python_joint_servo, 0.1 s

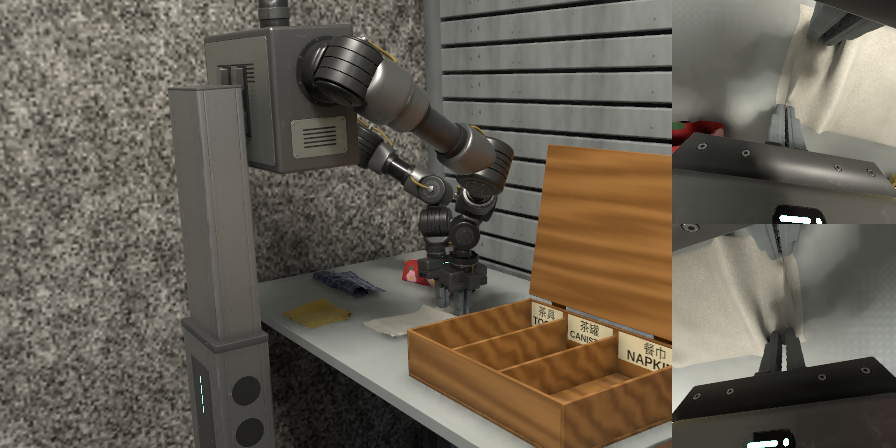R joints 58 2 -101 58 -58 -18 53, 480 -33 15, 0 8 -100, 100 0 0, 8. L joints 59 6 -102 58 -56 -14 50, 497 65 14, 0 -10 -99, -100 -1 0, 2. Torso joints 930. Base. Camera -636 -1492 639, 46 86 -21, 87 -48 -6
right.servo_j([1.005, 0.035, -1.767, 1.013, -1.008, -0.317, 0.918])
right.gripper.move(0.008)
left.servo_j([1.027, 0.098, -1.789, 1.013, -0.972, -0.252, 0.877])
left.gripper.move(0.002)
torso.move(0.930)
base.move(0.000, 0.000, 0.000)

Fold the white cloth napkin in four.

right.servo_j([1.005, 0.034, -1.769, 1.007, -1.008, -0.313, 0.911])
right.gripper.move(0.005)
left.servo_j([1.024, 0.098, -1.791, 1.007, -0.968, -0.250, 0.873])
left.gripper.move(0.000)
